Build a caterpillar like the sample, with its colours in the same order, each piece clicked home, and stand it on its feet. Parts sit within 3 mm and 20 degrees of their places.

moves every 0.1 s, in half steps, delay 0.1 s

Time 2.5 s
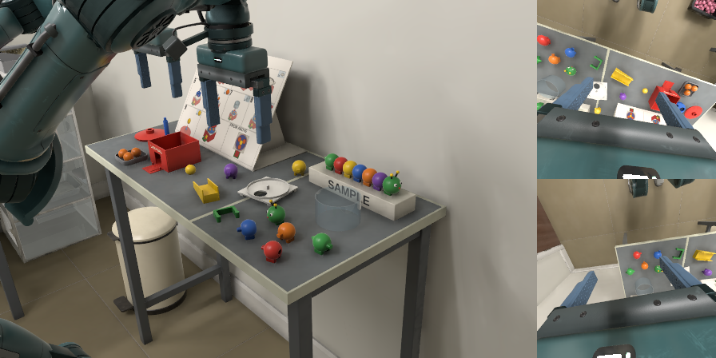C526 R482571440501600500432500574110e466510367 L436576520499600499432500574110e366532541

hold
B501500497
B504501488
B508502475
B512502463
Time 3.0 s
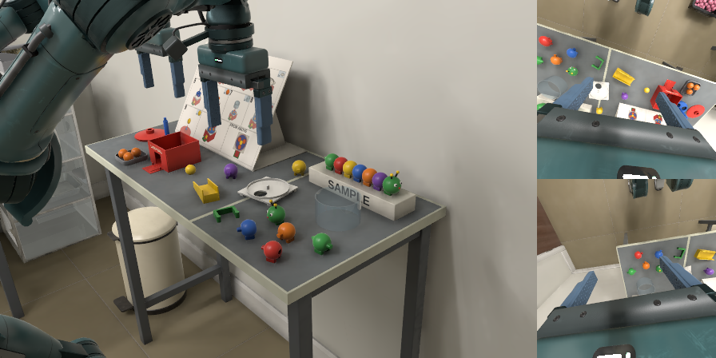C526 R483570438501600500434500575110e465510366 L439576519499600500434500575110e368532541

B516503453
B519503444
B521503436
B523503429
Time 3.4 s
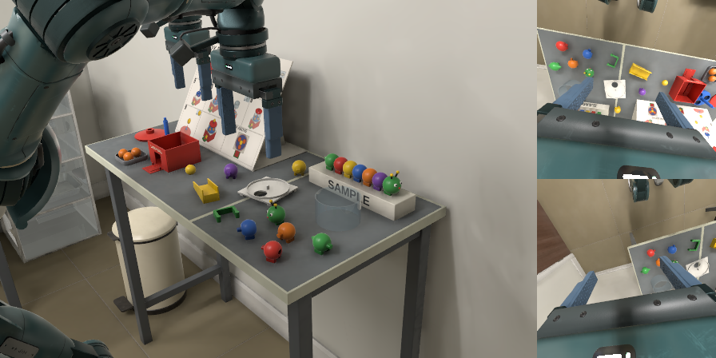C526 R488570425501600500447500584110e460510358 L457576512499600500446500584110e388532545

B524504426
B525504424
B525504423
B525504425
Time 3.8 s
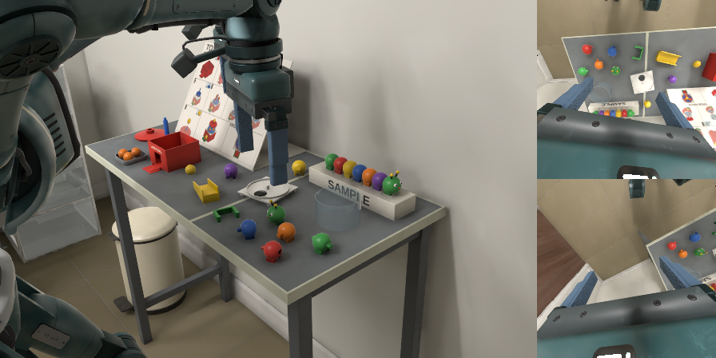C526 R492570402501600500470500595110e446510343 L484576494499600500469500595110e429532543

B524504428
B521503435
B518503443
B515502453
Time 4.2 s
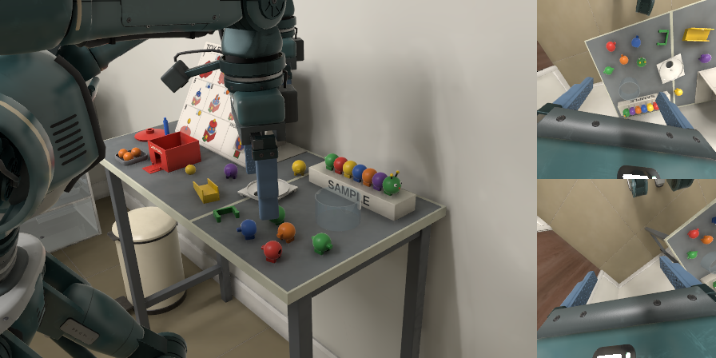C526 R492571386501600500487500599110e437510337 L500576478499600500487500599110e452532537

B513502462
B509502474
B504501486
hold
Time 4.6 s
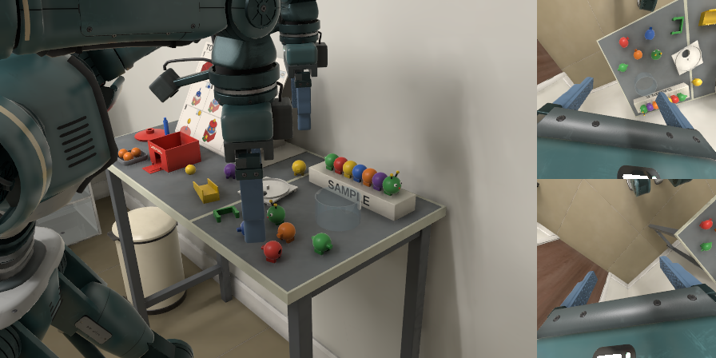C526 R490571376501600500498500600110e429510333 L508576467499600500498500600110e469532529

hold
hold
hold
hold
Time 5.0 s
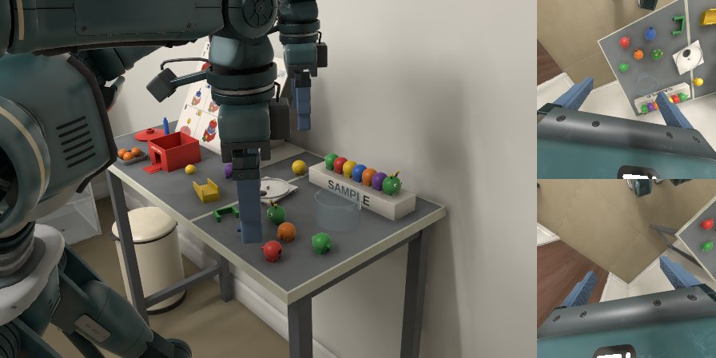C526 R489571377501600500498500600110e429510333 L508576467499600500498500600110e469532529

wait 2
R501500494503504499500
R501498483504512500500
R501498470507520499500
R500500461512528499500e470520473
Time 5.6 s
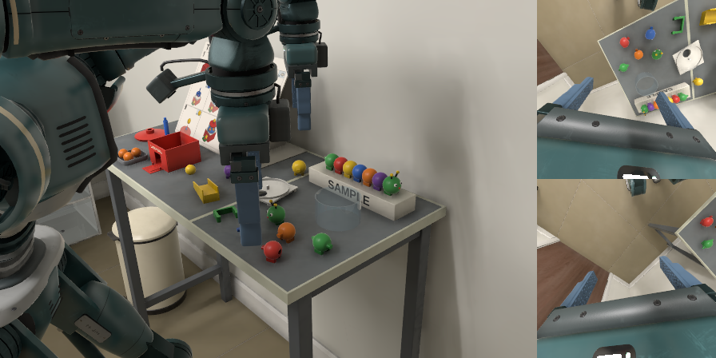C526 R490570375501600501502499600110e428511331 L508576467499600500498500600110e469532529

R498502451516534499500e462528467
R497506444521540498500e458538461
R496514441524544500500e457548459
R493522442527548504500e456560456
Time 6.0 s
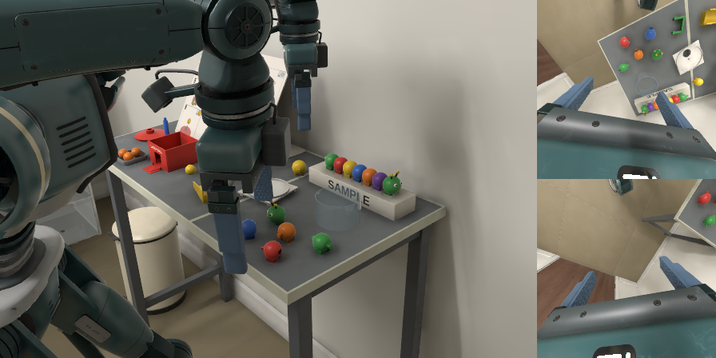C526 R489571365504599513526487596110e420518324 L508576467499600500498500600110e469532529

R492532446532550508500e460572458
R493544457535548509500e463582461
R496554470540548514500
R501562489540544518500
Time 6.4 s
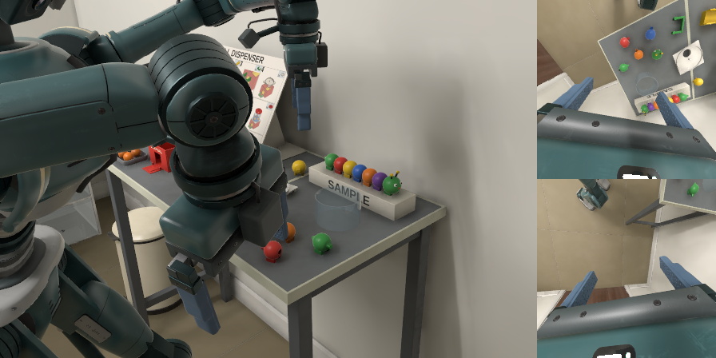C526 R488579352509592538563466570110e410539313 L508576467499600500498500600110e469532529

R505568509541536521500e502606481
R509572533544530524500e517614488
R515568553542524528500e527610499
R516568571538514533500e542606510
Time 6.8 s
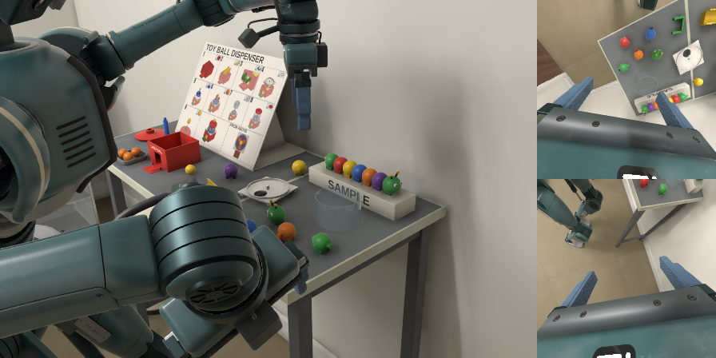C526 R489592355508579560582460542110e411556310 L508576467499600500498500600110e469533529

R514564581528500530500e553594520
R507562591522490530500e562582528
R502552596518484528500e567570535
R502542597513482526500e569558541
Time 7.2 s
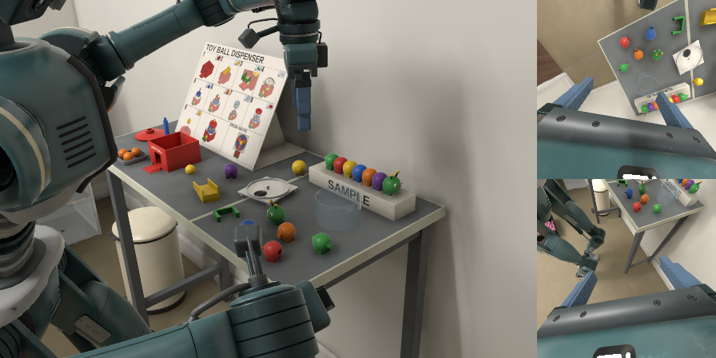C526 R492607372492563577591473531110e422578315 L508576467499600500498500600110e469532529

R497536598507478523500e572546544
R494526594502476521500e571536548
R495518583499478517500e564528547
R492514575496480514500e557516544
